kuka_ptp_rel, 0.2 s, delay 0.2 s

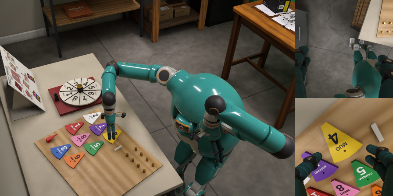R joints 61 76 -36 122 85 -97 -3, 409 -282 68, 0 0 -100, 49 87 0, 84, tips 0 -51 145, 12 50 146, -12 50 147. L joints 158 93 -92 108 -48 115 -35, 330 290 411, 0 0 -100, 0 -100 0, 126, tips 0 75 145, 12 -74 147, -12 -74 147. Torso joints 434. Base. Camera 1051 797 1426, -48 -58 -67, -79 62 3

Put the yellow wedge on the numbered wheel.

R: PTP_REL {A1 -0.05, A2 0.03, A3 0.00, A4 -0.01, A5 -0.02, A6 0.05, A7 -0.05}
R: GRIP(84.3)
